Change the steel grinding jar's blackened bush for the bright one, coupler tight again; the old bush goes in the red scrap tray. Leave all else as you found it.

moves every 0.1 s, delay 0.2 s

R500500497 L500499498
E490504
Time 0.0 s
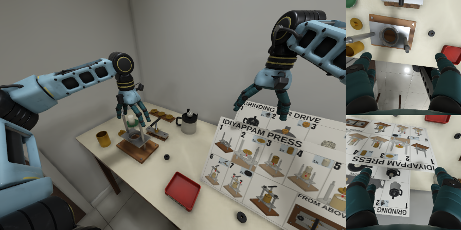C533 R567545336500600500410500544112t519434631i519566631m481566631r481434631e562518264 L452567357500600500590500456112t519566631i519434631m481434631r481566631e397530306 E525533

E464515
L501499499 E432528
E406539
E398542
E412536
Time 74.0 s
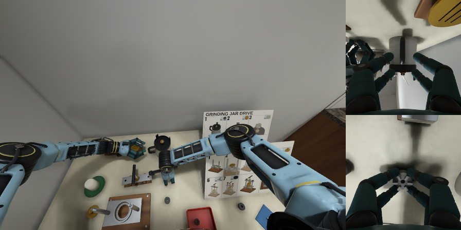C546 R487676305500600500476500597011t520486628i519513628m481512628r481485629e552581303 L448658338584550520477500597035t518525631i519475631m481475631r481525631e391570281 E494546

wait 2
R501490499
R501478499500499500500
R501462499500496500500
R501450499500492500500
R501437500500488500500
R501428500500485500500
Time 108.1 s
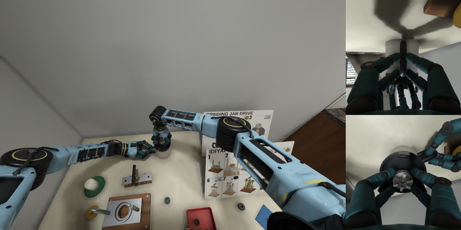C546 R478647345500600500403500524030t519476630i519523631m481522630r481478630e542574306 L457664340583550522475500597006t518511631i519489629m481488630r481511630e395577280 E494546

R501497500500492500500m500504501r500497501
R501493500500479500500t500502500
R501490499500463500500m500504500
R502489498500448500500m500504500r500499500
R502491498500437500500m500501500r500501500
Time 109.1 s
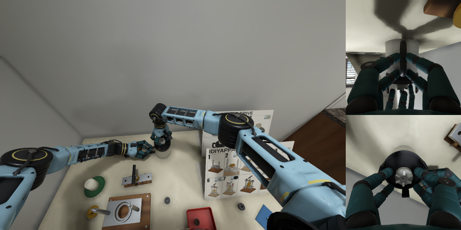C546 R479643345500600500428500431038t519473631i519527631m481528631r481473631e543570307 L457664340583550522474500597006t518511631i519489629m481488630r481511630e395577281 E494546

R501499498500428500500
R501499498500428500500
R501499499500428500500
R501499499500429500500
R501499499501429500500
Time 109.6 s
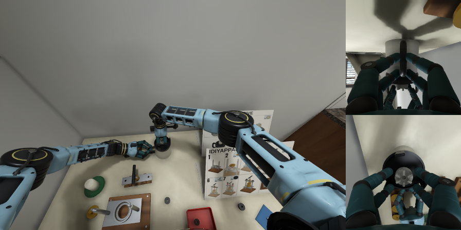C546 R479643345500600500519500402038t519473631i519527631m481527631r481473631e543569307 L457664340583550522474500597006t518511631i519489629m481488630r481511630e395577280 E494546

R501499499501429501500
R501500499500428501500
R502502498500428500500
R502505498500428500500
R502507499500429500500
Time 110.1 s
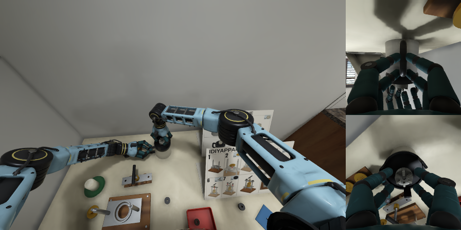C546 R478643345500600500593500463038t519473631i519527631m481527631r481473631e543568308 L457664340583550522474500597006t518511631i519489629m481488630r481511630e395577280 E494546

R501508499500436500500t500511500i500489500m500488500r500512500 Lt500474486i500540467m500542464r500458463
R501507499500448500500
R501505498500464501500t500503499i500495499m500495499r500505499
R501502498500480501500t500512496i500480493m500480492r500520492
Rt500520490i500469483m500468482r500532482
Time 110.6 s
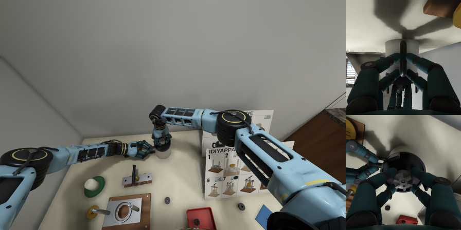C546 R479646345501600499587500548021t519482631i519519631m481518631r481481631e541568307 L457664340583550522474500597006t518511631i519489629m481488630r481511630e395577280 E494546

R501500499t500523488i500466480m500465479r500535479
Rt500516493i500475487m500474486r500527486
Rt499514494m500475487r500526487
R501499499501502500500i500476488m500476487r500525487
R501499499501514500500
R501500499500528500500
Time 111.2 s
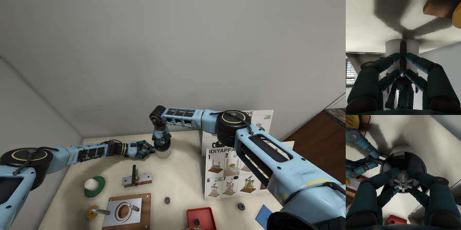C546 R479647345500600499581500559012t519486629i519514629m481514629r481485630e541569307 L457664340583550522474500597006t518511631i519489630m481488630r481511630e395577280 E494546

R501500499500546500500t499514494i500477488m500477488
R501500499500559500500r500524487
R501500499500567500500t499516493i500474486m500473485r500528485
R502501499501570500500t499518491i500471483m500470482r500531482
R502501499501571500500t499521490i500468480m500467479r500534479
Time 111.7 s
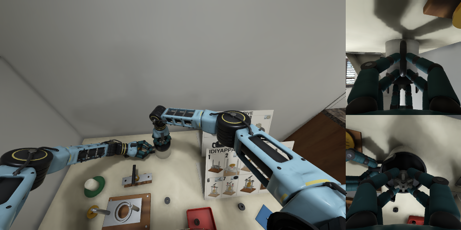C546 R478647345500600499598500520012t519486629i519514629m481514629r481485630e541569307 L457664340583550522474500597006t518511631i519489629m481488630r481511630e395577281 E494546

R501500499500572500500
R501500499500572500500t499520490r500533479
R501500499500572500500m500468480r500532480
R502500499500572500500t499519490i500469481
R502500499500572500500
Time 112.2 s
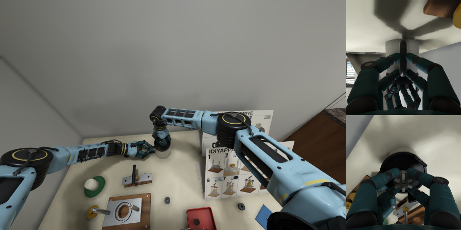C546 R478647345500600500571500429012t519486629i519514629m481514629r481486629e542570307 L457664340583550522474500597006t518511631i519489630m481488630r481511630e395577281 E494546

R502500499500572500500
R502500499500572500500
R502500499500572500500
R501500499500570500500
R501500499500559500500
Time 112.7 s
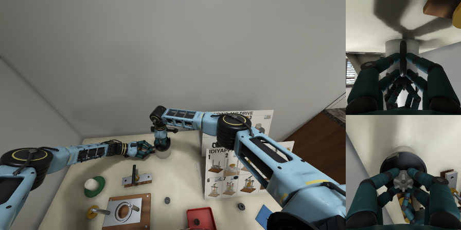C546 R479647345500600500478500402012t519486629i519514629m481514629r481486629e542571306 L457664340583550522474500597006t518511631i519489629m481488630r481511630e395577281 E494546

R501500499500546500500
R501500499500528500500
R502500499500515500500t500521490i500469481m500467479
Rt500521489i500468480m500466478r500533479
hold
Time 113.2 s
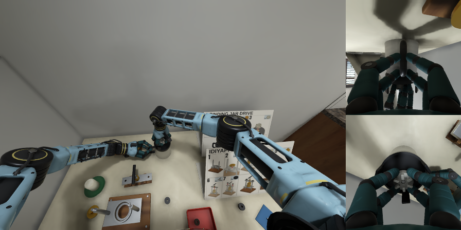C546 R478647345500600500417500444012t519485629i519513629m481514629r481487629e542572306 L457664340583550522474499597006t518511631i519489629m481488630r481511631e395577281 E494546

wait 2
Rt500511495i500483492m500481491r500518491 Lt500486494i500523487m500525486r500474485
R501499500t500499500i500501500m500499500r500499500 L500498497t499500500i500501500m500501500r500501500
Rt500498500i500502500m500502500r500498500 L499498497t500502500i500498500m500498500r500502500
R501498500t500496500i500504500m500503500r500496500 Lt500503500i500496500m500496500r500503500
R501496500t500491501i500510501m500509500r500489501 L498497498t500510499i500488500m500489500r500509499
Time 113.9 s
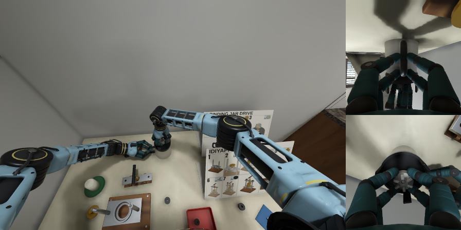C546 R479647345500600500415500448015t519484629i519515629m481516630r481485630e542573306 L457663340583550522474499597009t518513631i519488630m481487630r481513631e395577281 E494546

R501493500t499489502i500513502m500511501r500487501 L497497498t500514499i500487501m500487500r500513499
R501484499t499493502i500513502r500489501 L491493497t500511499i500490501m500491500r500511499
R501473498t499494501i500509501m500507501r500492501 L485489494t500504500m500496500r500505500
R501460498t500491500i500509500m500509500r500491500 L478480492m500499501
R501451498t500492500r500493500 L475473491
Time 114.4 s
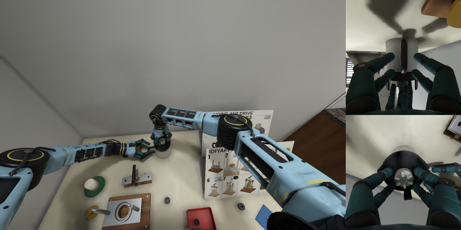C546 R479644345500600500414500448039t519473631i519528631m481527631r481473631e543572306 L455662339584550522474500597035t518527631i519476630m481475630r481526631e394576280 E494546

R501452499 L476470492
R501459499 L481473493
R501473499 L488481496e488490490
Le495497496
hold
